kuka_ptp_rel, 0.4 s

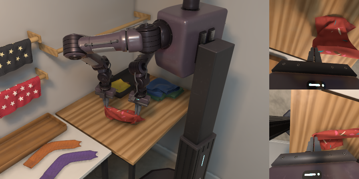R joints 64 -16 -116 87 -67 -28 75, 213 141 936, 5 6 -100, 88 47 7, 3. L joints 80 51 -124 105 -46 -18 77, 387 233 936, 6 -5 -100, -88 -48 -3, 2. Torso joints 942. Base. Camera -626 895 1822, 63 -55 -54, -64 -77 3

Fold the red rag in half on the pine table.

R: GRIP(5.3)
L: PTP_REL {A1 0.08, A2 0.04, A3 0.06, A4 0.25, A5 -0.18, A6 -0.10, A7 0.18}
L: GRIP(0.0)
